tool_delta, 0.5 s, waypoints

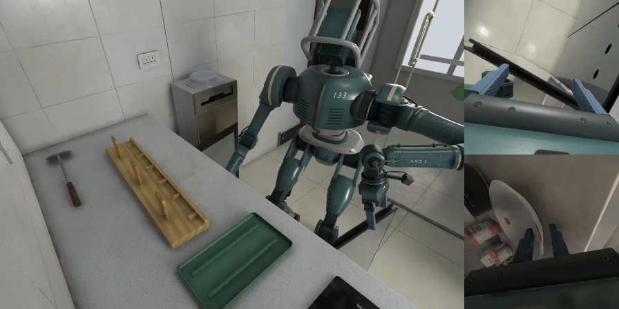R -179 1019 798, -40 70 -59, 39 71 58, 28. L 448 664 575, 25 94 -23, -64 -2 -76, 110. Base. Camera 1057, -2 58 81, 100 3 0

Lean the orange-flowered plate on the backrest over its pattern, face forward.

R500500514500499499500 L500499500499500500500 B500500500
